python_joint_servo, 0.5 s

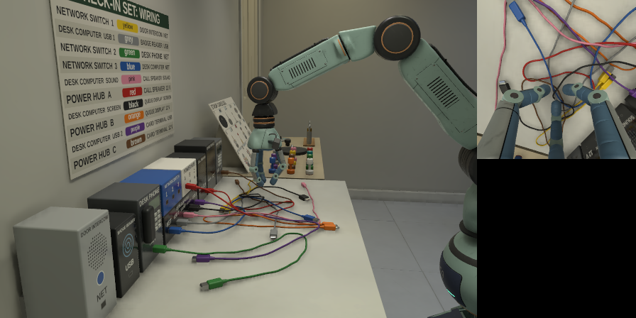R joints 6 21 84 4 66 -5, 517 -45 81, -3 4 -100, 100 -5 -4, 24, tips 0 -20 147, 17 10 147, -17 10 147. Torso joints 115. Base. Camera 394 1000 381, 18 -96 -22, -98 -19 -1
arm.servo_j([0.107, 0.365, 1.458, 0.063, 1.145, -0.081])
arm.gripper.move(0.024)
arm.move_thumb(0.000, -0.020, 0.147)
arm.move_index(0.017, 0.010, 0.147)
arm.move_middle(-0.017, 0.010, 0.147)
torso.move(0.115)
base.move(0.000, 0.000, 0.000)

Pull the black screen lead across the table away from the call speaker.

arm.servo_j([0.081, 0.355, 1.489, 0.028, 1.096, -0.096])
arm.move_index(0.018, 0.010, 0.147)
arm.move_middle(-0.018, 0.010, 0.147)
